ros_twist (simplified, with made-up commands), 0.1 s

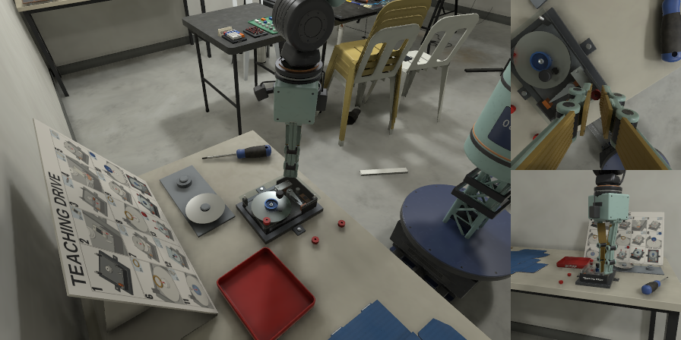R 812 -226 856, 0 0 -100, -68 -73 0, 15. Base. Camera 1180 197 1360, -39 -62 -68, -84 55 -3

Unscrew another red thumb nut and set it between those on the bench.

twist: {linear: {x: 0.003, y: -0.012, z: 0.010}, angular: {x: 0.00, y: -0.02, z: 0.48}}
gripper: {position: 0.008}
cmd_vel: {linear: {x: 0.000, y: 0.000}, angular: {z: 0.00}}
